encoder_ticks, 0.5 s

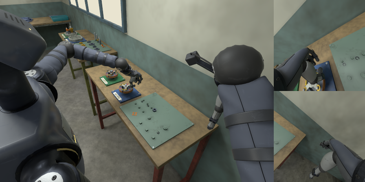R joints 100 60 -62 111 -101 98 -133, 505 -275 356, 0 0 -100, 100 0 0, 96, tips 15 -12 123, 21 106 124, 4 106 125, -13 107 122, -28 104 102. L joints 96 59 -110 102 55 -57 68, 597 318 88, 0 0 -100, -98 -19 0, 12, tips 17 -28 106, 17 -66 108, 7 -44 74, -10 -40 66, -21 -39 59. Torso joints 703. Base. Camera 131 -389 672, 45 67 -60, 83 -56 0
3182,2730,1339,3311,898,3165,533,96,15,-12,123,21,106,124,4,106,125,-13,107,122,-28,104,102,3146,2721,802,3206,2678,1400,2820,12,17,-28,106,17,-66,108,7,-44,74,-10,-40,66,-21,-39,59,703,0,0,2048

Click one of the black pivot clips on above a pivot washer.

3192,2733,1325,3312,902,3158,535,96,15,-12,123,21,106,124,4,106,125,-13,107,122,-28,104,102,3106,2640,777,3131,2899,1644,2329,13,17,-28,106,18,-66,108,7,-44,74,-10,-41,65,-21,-39,59,704,0,0,2048
